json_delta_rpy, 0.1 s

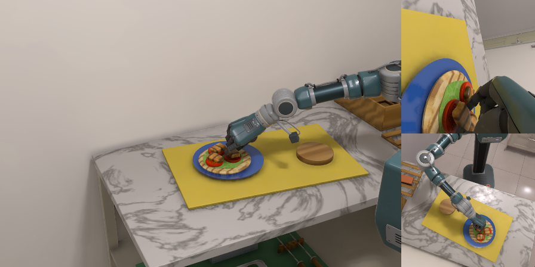R 679 -96 59, 57 -8 -82, 15 99 1, 15, tips 15 28 124, 15 71 125, 6 45 65, -10 42 58, -22 41 52. Base. Camera -252 973 920, 62 -61 -49, -71 -70 -1

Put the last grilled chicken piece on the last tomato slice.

{"arm": {"position": {"x": -0.4, "y": -0.1, "z": -1.6}, "grip": 0.13, "thumb": {"thumb_x": 0.0, "thumb_y": -2.5, "thumb_z": 0.5}, "index": {"index_x": 0.3, "index_y": 1.7, "index_z": 0.4}}}
